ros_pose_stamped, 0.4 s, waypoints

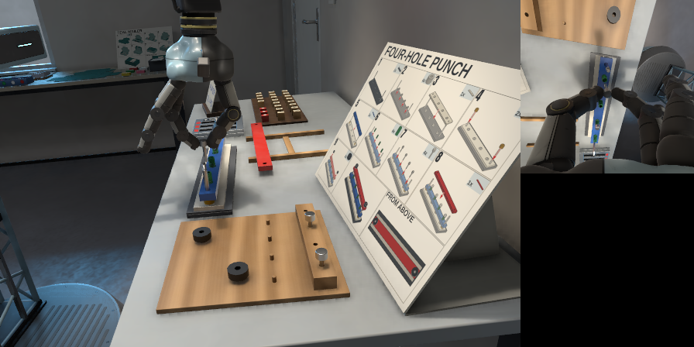R 621 -121 139, -10 -2 -100, -98 -17 10, 11, tips 0 -18 176, 30 101 174, 0 17 178, -30 100 174. Base. Camera 768 -801 360, -7 91 -40, 100 4 -8
pose: {position: {x: 0.6214, y: -0.1206, z: 0.1390}, orientation: {x: 0.766, y: -0.642, z: -0.031, w: 0.038}}
gripper: {position: 0.0112}
thumb: {thumb_x: 0.0000, thumb_y: -0.0179, thumb_z: 0.1761}
index: {index_x: 0.0303, index_y: 0.1011, index_z: 0.1737}
middle: {middle_x: 0.0000, middle_y: 0.0166, middle_z: 0.1778}
ring: {ring_x: -0.0303, ring_y: 0.1004, ring_z: 0.1739}
base: {forward: 0.0000, left: 0.0000, turn_left: 0.000}

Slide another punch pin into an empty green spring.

pose: {position: {x: 0.6211, y: -0.1214, z: 0.1265}, orientation: {x: 0.766, y: -0.642, z: -0.031, w: 0.038}}
gripper: {position: 0.0000}
thumb: {thumb_x: 0.0000, thumb_y: -0.0124, thumb_z: 0.1744}
index: {index_x: 0.0303, index_y: 0.1007, index_z: 0.1739}
middle: {middle_x: 0.0000, middle_y: 0.0091, middle_z: 0.1752}
ring: {ring_x: -0.0303, ring_y: 0.1003, ring_z: 0.1740}
base: {forward: 0.0001, left: 0.0000, turn_left: 0.000}
